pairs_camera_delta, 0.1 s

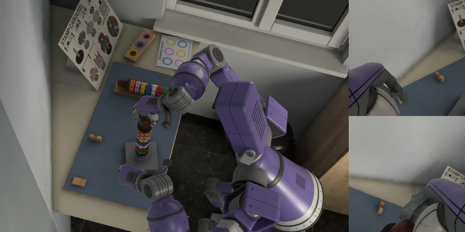R -102 16 1439, -12 52 84, -87 -46 16, 31, tips 15 23 124, 24 69 125, 6 70 125, -10 42 56. L -138 201 1388, 1 23 97, 93 35 -9, 38, tips 15 -11 124, 15 -83 125, 6 -44 74, -10 -40 66. Base. Camera 1539, 12 -53 -84

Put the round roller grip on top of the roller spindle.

R: position x=+1 y=-1 z=+1 rotation rx=+2.8 ry=-14.9 rz=-24.1 grip=+5 thumb thumb_x=+0 thumb_y=-3 thumb_z=+0 index index_x=+0 index_y=+1 index_z=+0 middle middle_x=+0 middle_y=+2 middle_z=+0 ring ring_x=+0 ring_y=-1 ring_z=+0 | L: position x=+0 y=+0 z=+0 grip=-1 thumb thumb_x=+1 thumb_y=-1 thumb_z=+0 index index_x=+0 index_y=+0 index_z=+0 middle middle_x=+0 middle_y=+0 middle_z=+0 ring ring_x=+0 ring_y=+0 ring_z=+0 | base forward=+0 left=+0 turn_left=+0.0
